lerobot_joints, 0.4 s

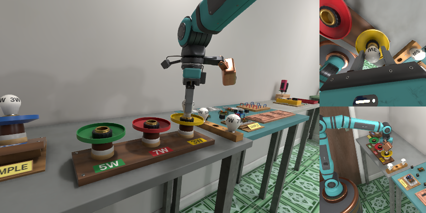R joints 10 -1 110 0 71 116, 621 -103 873, 0 0 -100, 80 -60 0, 48. Camera 226 237 978, 84 -50 -21, -50 -87 5
{"j1.pos": 10.4, "j2.pos": -1.1, "j3.pos": 110.1, "j4.pos": -0.1, "j5.pos": 70.9, "j6.pos": 116.2, "grip.pos": 44}

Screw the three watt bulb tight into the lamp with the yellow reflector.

{"j1.pos": 10.2, "j2.pos": -1.2, "j3.pos": 110.2, "j4.pos": -0.3, "j5.pos": 70.8, "j6.pos": 60.0, "grip.pos": 44}
